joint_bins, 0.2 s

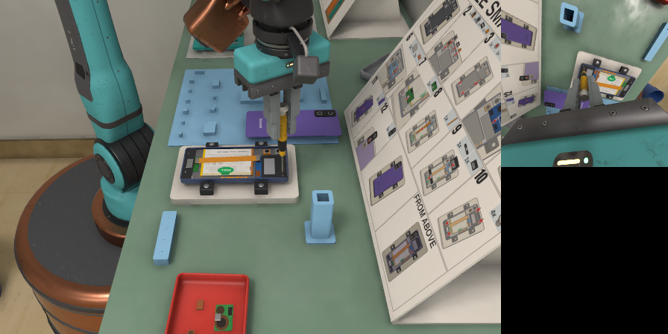R joints 24 -10 108 0 82 -164, 513 -206 977, 0 0 -100, -65 -76 0, 15. Camera 679 -702 1364, -30 69 -66, 93 37 -3

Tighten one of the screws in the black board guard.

127 128 128 128 128 210 0
